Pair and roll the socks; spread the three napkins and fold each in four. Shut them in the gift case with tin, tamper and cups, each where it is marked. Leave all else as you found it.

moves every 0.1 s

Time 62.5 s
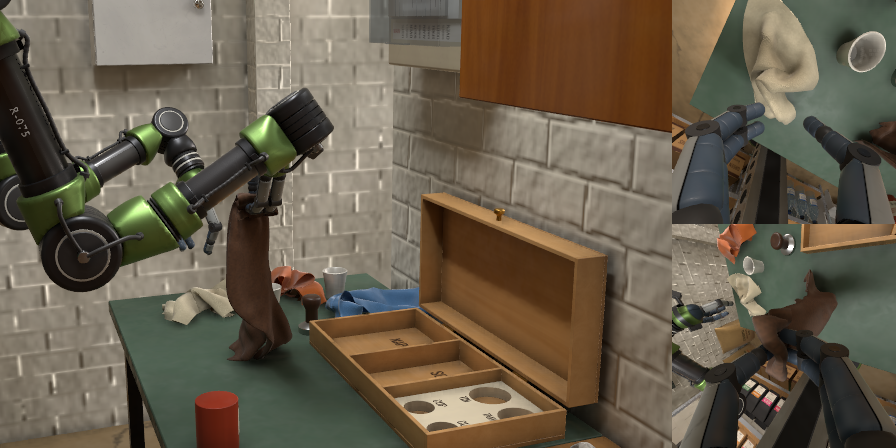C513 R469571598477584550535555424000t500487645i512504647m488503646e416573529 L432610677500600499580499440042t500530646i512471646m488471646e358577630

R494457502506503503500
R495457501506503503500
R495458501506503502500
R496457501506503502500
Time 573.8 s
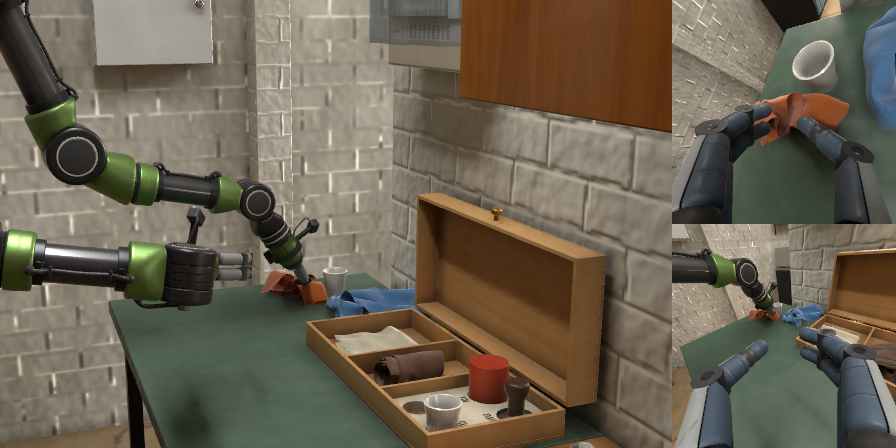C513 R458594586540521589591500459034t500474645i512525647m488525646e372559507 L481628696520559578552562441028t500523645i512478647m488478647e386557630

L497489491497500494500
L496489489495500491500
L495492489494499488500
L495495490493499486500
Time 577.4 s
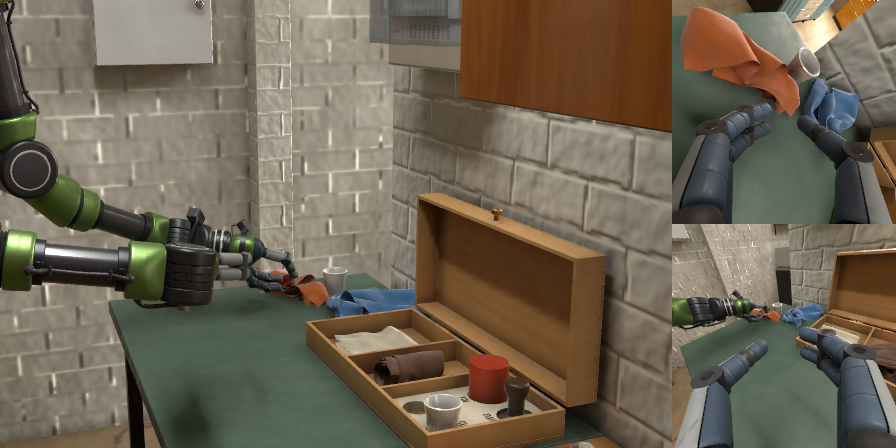C513 R458594586540521589591500459034t500474645i512525647m488525646e372559507 L474630686568560543573445459028t500523645i512478647m488478647e365562623

L502502506489489495500
L502503507489489496500
L504503508489489496500
L504504508489490496500
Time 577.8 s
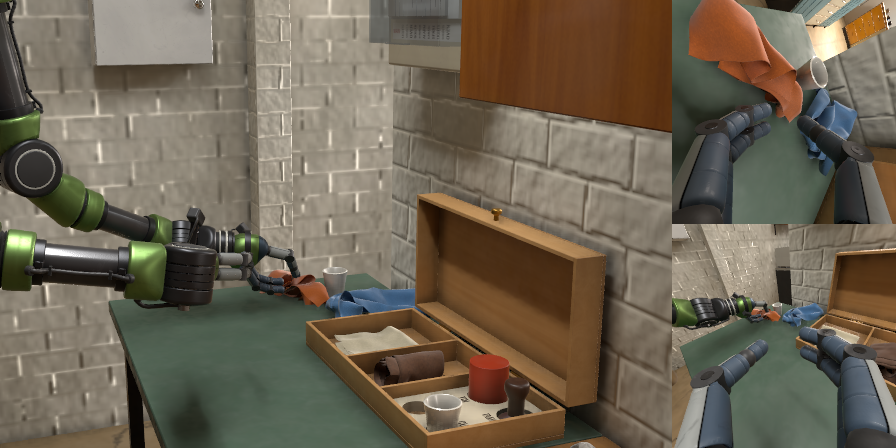C513 R458594586540521589591500459034t500474645i512525647m488525646e372559507 L476631689566562543574437477028t500523645i512478647m488478647e367561625

L506506508492492497500
L507507508495494498500
L509508508
L509508507
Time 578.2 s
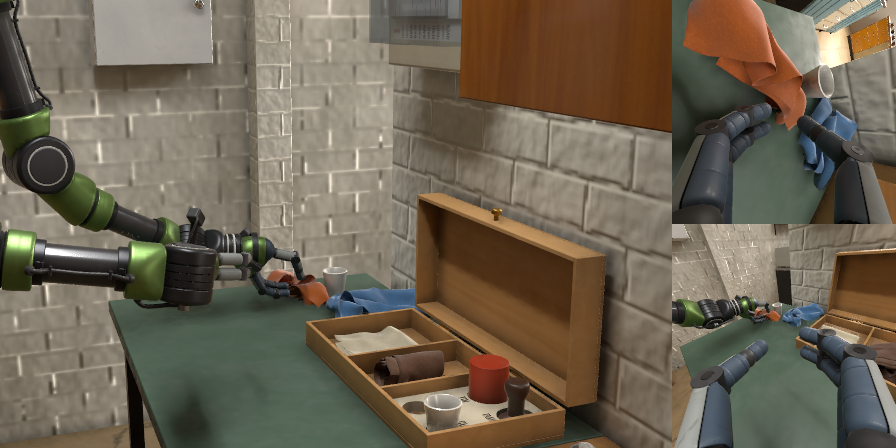C513 R458594586540521589591500459034t500474645i512525647m488525646e372559507 L478634692564563544574434485028t500523645i512478647m488478647e372561628

L509507505
L507505504
L507504503499500500500
L508502503
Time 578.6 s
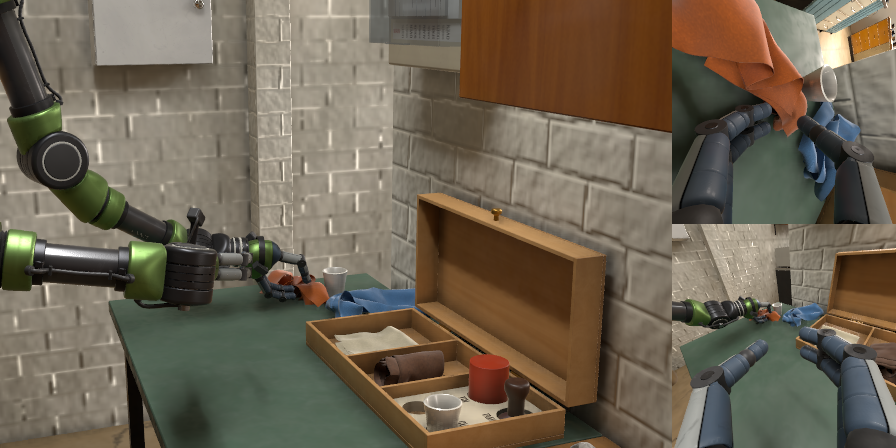C513 R458594586540521589591500459034t500474645i512525647m488525646e372559507 L481636693564563543574434486028t500523645i512478647m488478647e377559631

L509501503
L509500503
L509499503
L509497502
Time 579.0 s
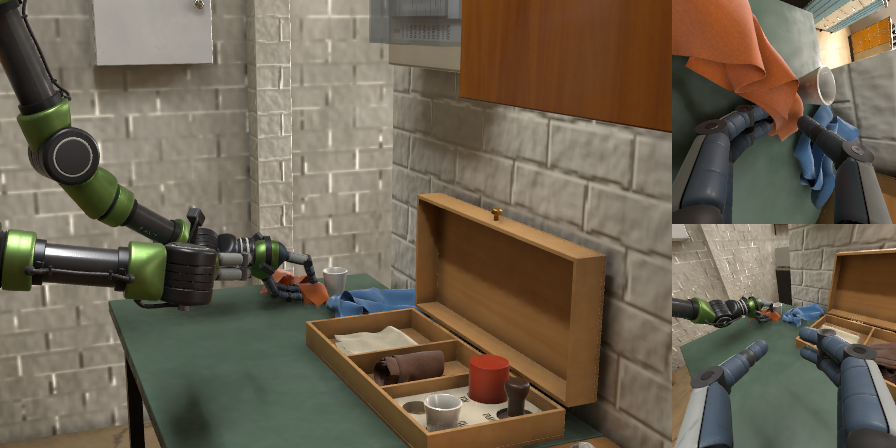C513 R458594586540521589591500459034t500474645i512525647m488525646e372559507 L484637694564563543574434486028t500523645i512478647m488478647e381558634

L508496501
L506495499
L506494496
L507495494
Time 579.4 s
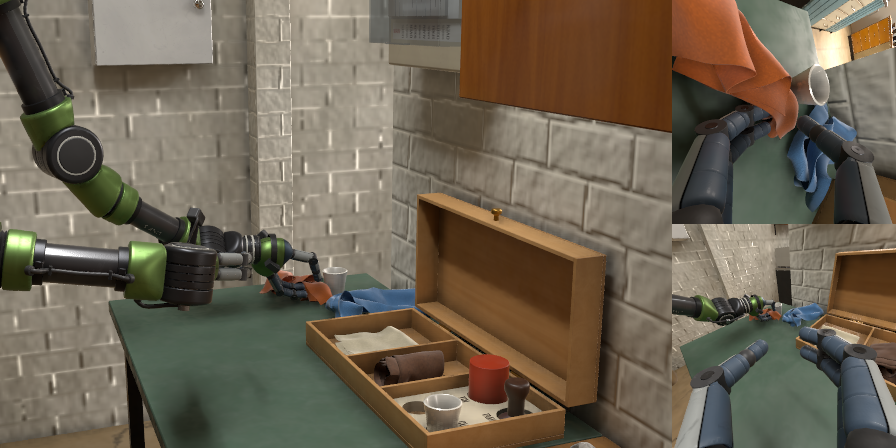C513 R458594586540521589591500459034t500474645i512525647m488525646e372559507 L487635694564563543574434486028t500523645i512478647m488478647e383557634

L508496492
L508497492
L508498491
L508499491
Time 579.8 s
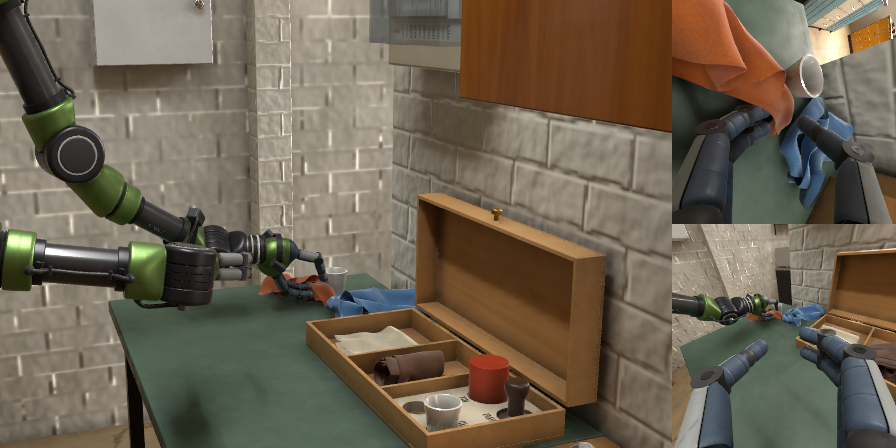C513 R458594586540521589591500459034t500474645i512525647m488525646e372559507 L490635691564563543574434486028t500523645i512478647m488478647e384557634

L507499492
L506499492
hold
L501500497
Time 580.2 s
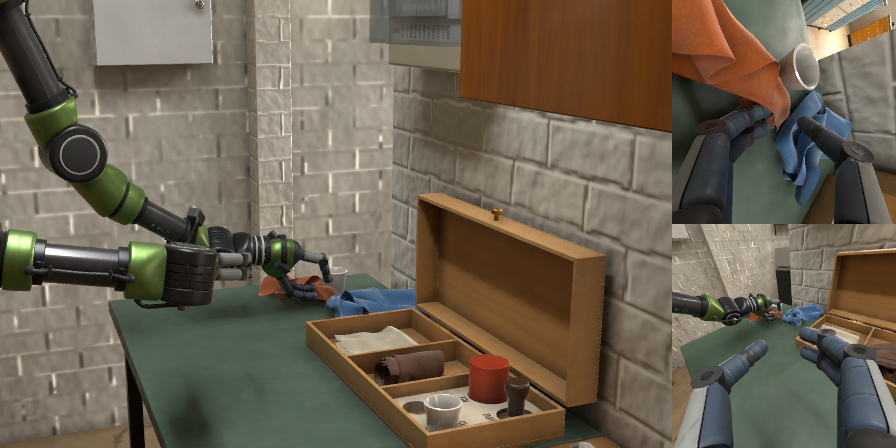C513 R458594586540521589591500459034t500474645i512525647m488525646e372559507 L492635689564563543574434486028t500523645i512478647m488478647e385556633

hold
L500499499
hold
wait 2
L497500499
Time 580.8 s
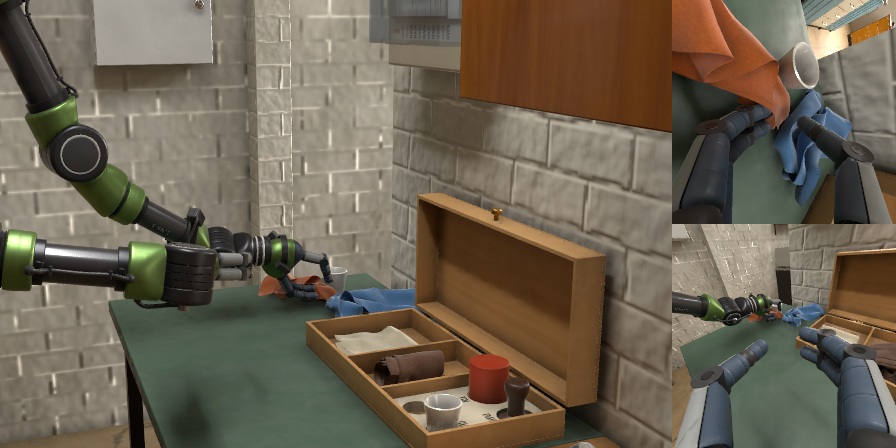C513 R458594586540521589591500459034t500474645i512525647m488525646e372559507 L492635689564563543574434486028t500523645i512478647m488478647e385556633

L495500499
L491500498
L489499497501500500500
L486498496502501501500
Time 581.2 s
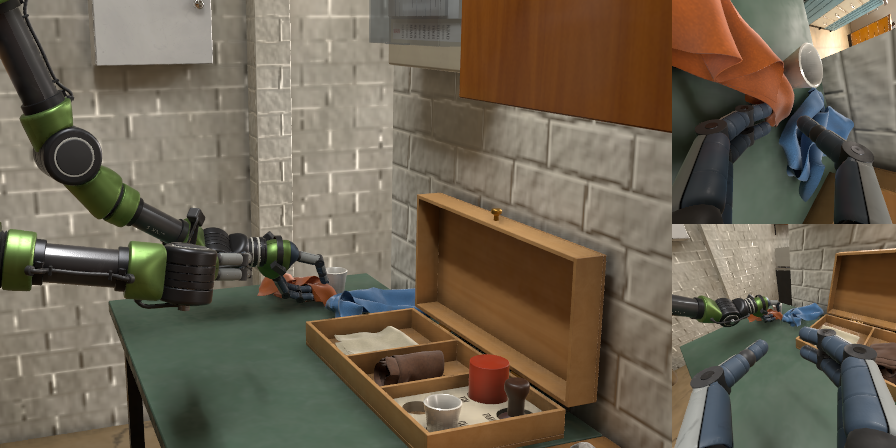C513 R458594586540521589591500459034t500474645i512525647m488525646e372559507 L490635688564563543574434486028t500523645i512478647m488478647e383557632

L484496495503501503500
L483494495505502506500
L484492495507503508500
L485489496509503510500
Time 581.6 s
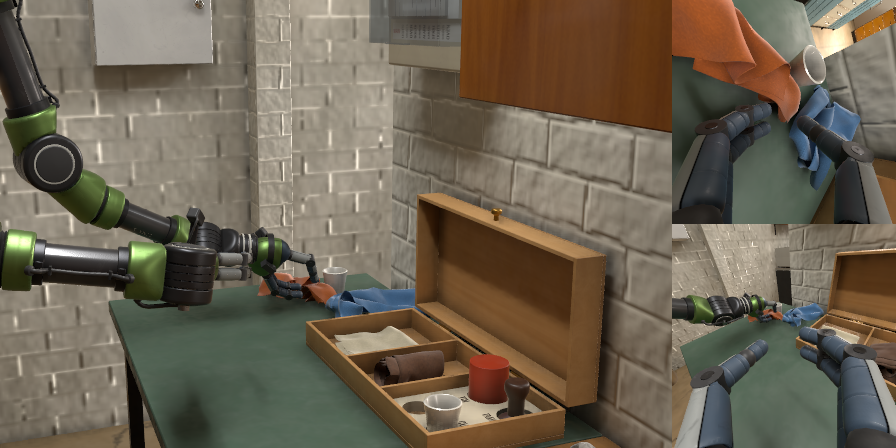C513 R458594586540521589591500459034t500474645i512525647m488525646e372559507 L484633687561565545578441480028t500523645i512478647m488478647e376560628

L486487497510503512500
L487486499511503513500
L488486501512502514500
L490486503512502514500
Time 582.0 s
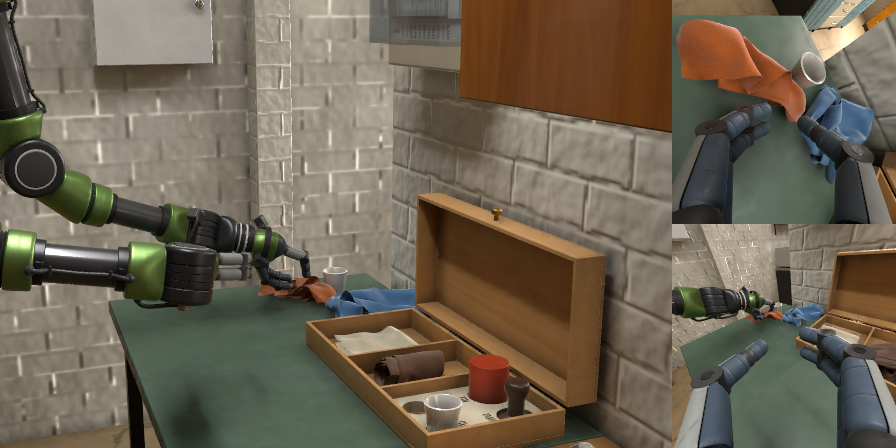C513 R458594586540521589591500459034t500474645i512525647m488525646e372559507 L480629687552568552585457471028t500523645i512478647m488478647e369561624

L491487503512502514500
L492488503512502514500
L492491503512502515500
L493493504512502515500
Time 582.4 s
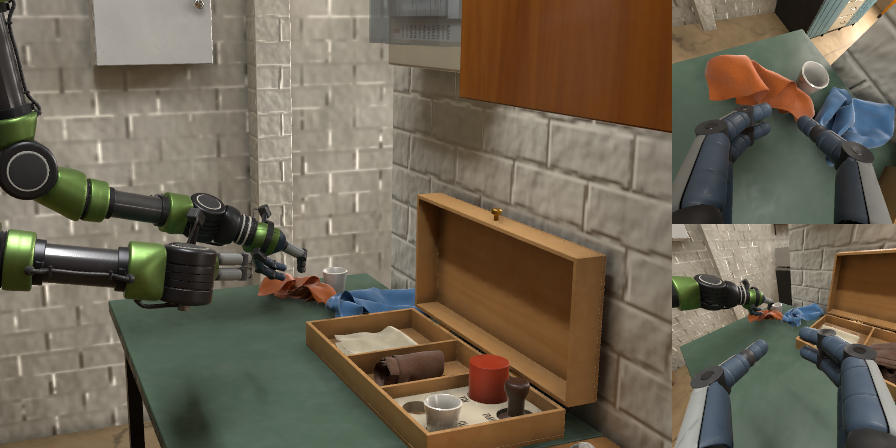C513 R458594586540521589591500459034t500474645i512525647m488525646e372559507 L477626688542568560590476463028t500523645i512478647m488478647e367562622

L493496505511502515500
L493498505511502516500
L494498506510502516500
L494499506510503516500
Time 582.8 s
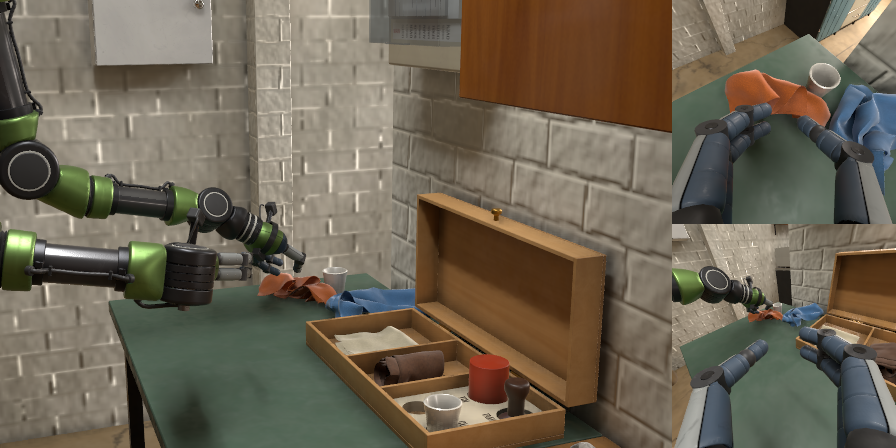C513 R458594586540521589591500459034t500474645i512525647m488525646e372559507 L475625690532567568591498459028t500523645i512478647m488478647e368562622

L494499506510503516500
L494499506510503517500
L494499506509502517500
L495499507509502517500
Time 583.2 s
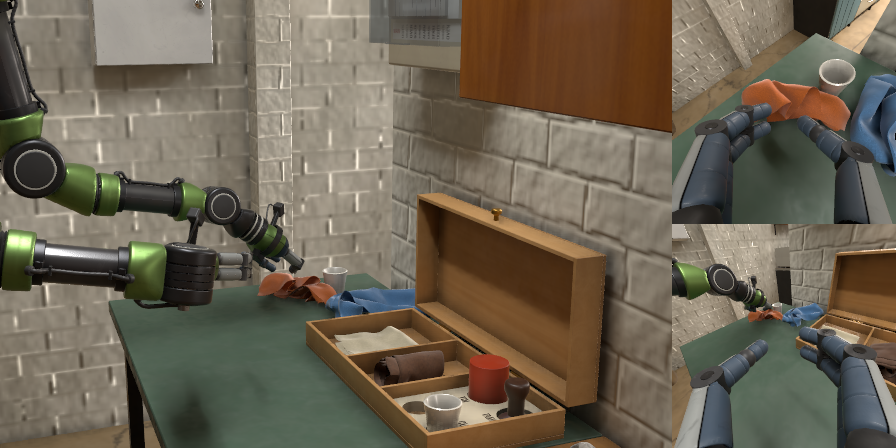C513 R458594586540521589591500459034t500474645i512525647m488525646e372559507 L473625692522564574588520457028t500523645i512478647m488478647e370561623

L495499507508502516500
L496499506507502515500
L496499505506502513500
L497499504505501510500
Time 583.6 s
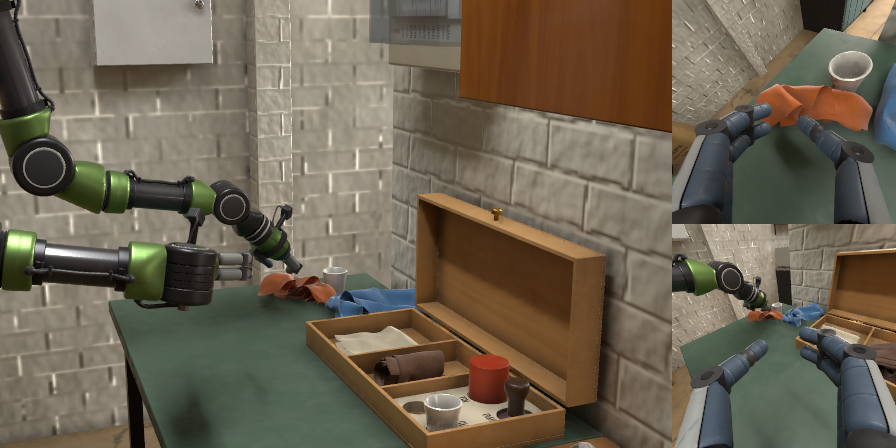C513 R458594586540521589591500459034t500474645i512525647m488525646e372559507 L472625694513560579582538457028t500523645i512478647m488478647e374560624

L497500503504501508500
L498499502502500505500
hold
hold
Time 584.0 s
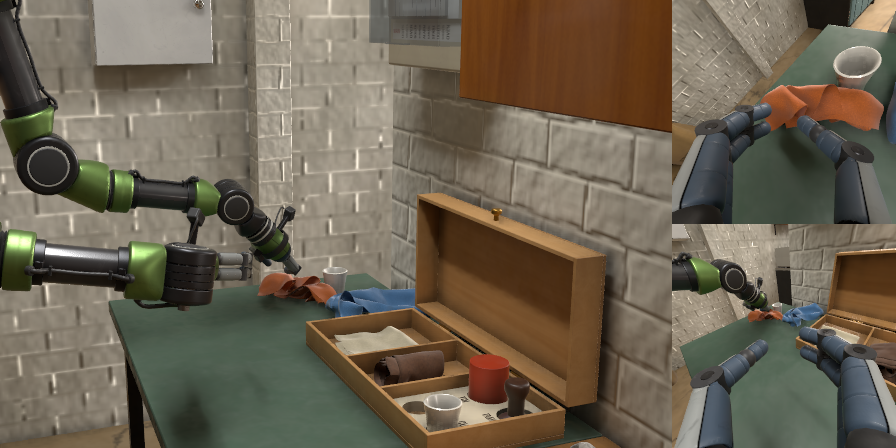C513 R458594586540521589591500459034t500474645i512525647m488525646e372559507 L472625695510559580580544458028t500523645i512478647m488478647e376560625

hold
L499502500
L498505502
L497509503
L496512505
